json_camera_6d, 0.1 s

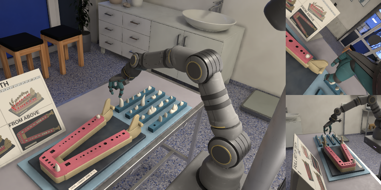R -119 -5 1150, -7 84 54, -83 -35 44, 18, tips 12 18 105, 13 60 105, 6 37 62. Base. Camera 1608, 7 -84 -54
{"arm": {"position": [-0.119, -0.005, 1.150], "rotation": [-0.555, 0.417, -0.720, -0.829, -0.352, 0.435], "gripper": 0.018, "thumb": [0.012, 0.018, 0.105], "index": [0.013, 0.060, 0.105], "middle": [0.006, 0.037, 0.062]}, "base": [0.000, 0.000, 0.000]}

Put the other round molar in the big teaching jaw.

{"arm": {"position": [-0.049, -0.021, 1.197], "rotation": [-0.577, 0.408, -0.708, -0.814, -0.363, 0.454], "gripper": 0.017, "thumb": [0.012, 0.019, 0.105], "index": [0.013, 0.060, 0.105], "middle": [0.006, 0.037, 0.062]}, "base": [0.000, 0.000, 0.000]}
